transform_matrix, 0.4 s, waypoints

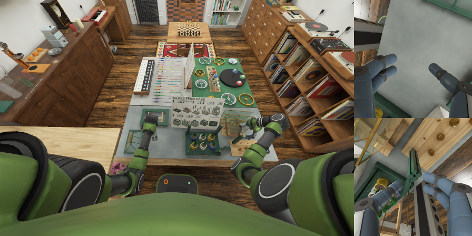R 454 -457 201, -15 15 -98, -71 -71 0, 35, tips 0 -27 145, 12 25 146, -12 26 146. L 447 204 102, -33 -1 -94, 89 34 -31, 55, tips 0 36 145, 12 -36 147, -12 -36 146. Base. Camera 101 2 986, 51 3 -86, 5 -100 0
right matrix: 0.689 -0.709 -0.149 0.454 -0.694 -0.705 0.146 -0.457 -0.208 0.003 -0.978 0.201; gripper: 0.035; thumb: 0.000 -0.027 0.145; index: 0.012 0.025 0.146; middle: -0.012 0.026 0.146
left matrix: -0.324 0.886 -0.331 0.447 0.940 0.342 -0.006 0.204 0.108 -0.313 -0.944 0.102; gripper: 0.055; thumb: 0.000 0.036 0.145; index: 0.012 -0.036 0.147; middle: -0.012 -0.036 0.146
base: 0.000 0.000 0.000

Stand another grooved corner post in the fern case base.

right matrix: 0.695 -0.703 -0.151 0.455 -0.687 -0.712 0.145 -0.456 -0.210 0.003 -0.978 0.160; index: 0.012 0.026 0.146
left matrix: -0.324 0.886 -0.331 0.447 0.940 0.342 -0.006 0.204 0.107 -0.313 -0.944 0.102; thumb: 0.000 0.037 0.145
